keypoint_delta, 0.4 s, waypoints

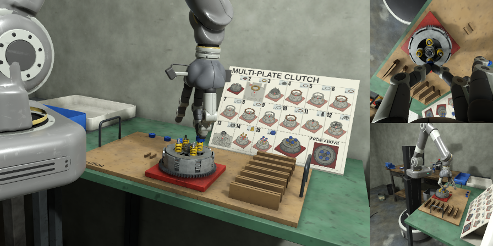R 58 225 821, 0 100 0, -28 0 96, 0, tips 0 -13 176, 30 107 171, 0 9 178, -30 98 175. Camera 360, 2 25 97, 100 -7 0

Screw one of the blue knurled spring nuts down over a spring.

R502501500482500499520500501t500509496i500502499m500485493r500500500
